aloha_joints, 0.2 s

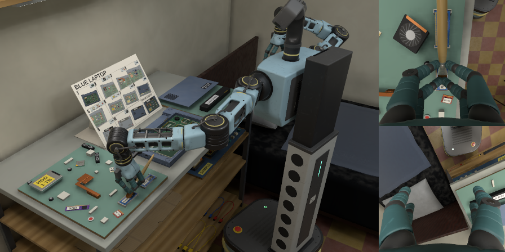R joints 113 85 -81 135 115 -110 -24, 300 -290 1043, 0 0 -100, 20 98 0, 112, tips 19 -66 131, 19 66 131, -19 66 131, -19 -66 131. L joints 101 114 -100 66 95 -93 -33, 182 705 874, 5 -17 -99, -97 -26 0, 6, tips 19 12 130, 19 -10 132, -19 -5 129, -19 5 129. Torso joints 636. Base. Camera -671 1227 1740, 62 -58 -53, -69 -73 0
[1.757, 1.987, -1.743, 1.150, 1.650, -1.629, -0.569, 0.05, 0.019, 0.012, 0.130, 0.019, -0.010, 0.132, -0.019, -0.005, 0.129, -0.019, 0.005, 0.129, 1.973, 1.484, -1.422, 2.362, 2.003, -1.920, -0.414, 1.00, 0.019, -0.066, 0.131, 0.019, 0.066, 0.131, -0.019, 0.066, 0.131, -0.019, -0.066, 0.131, 0.636, 0.000, 0.000, 0.000]

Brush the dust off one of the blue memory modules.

[1.746, 2.058, -1.734, 1.334, 1.651, -1.618, -0.457, 0.00, 0.019, -0.001, 0.125, 0.019, 0.010, 0.121, -0.019, 0.010, 0.121, -0.019, -0.010, 0.121, 1.973, 1.484, -1.422, 2.361, 2.003, -1.920, -0.414, 1.00, 0.019, -0.066, 0.131, 0.019, 0.066, 0.131, -0.019, 0.066, 0.131, -0.019, -0.066, 0.131, 0.636, 0.000, 0.000, 0.000]
